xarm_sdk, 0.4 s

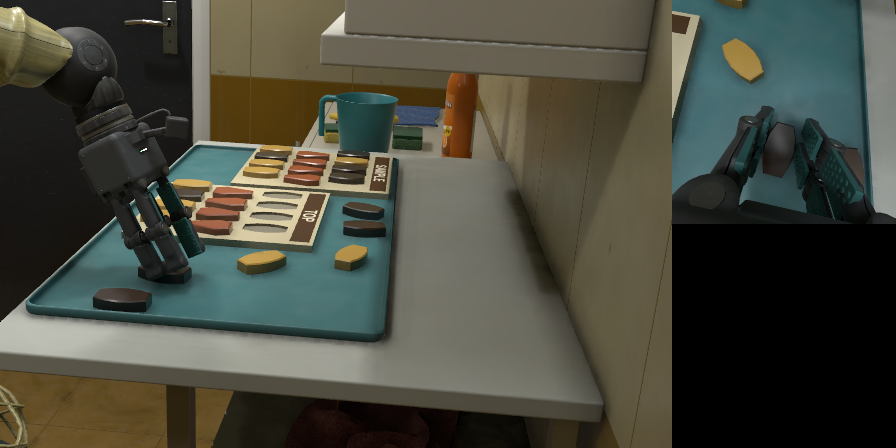R 728 -295 38, 48 -2 -88, -4 -100 0, 35. Camera 1108 -1146 390, -20 93 -32, 97 23 5
arm.set_servo_cartesian([728.1, -295.2, 37.9, -179.9, -28.7, -2.1])
arm.set_gripper_position(263)

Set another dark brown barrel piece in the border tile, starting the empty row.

arm.set_servo_cartesian([729.1, -293.7, 52.0, -179.9, -28.7, -2.1])
arm.set_gripper_position(188)
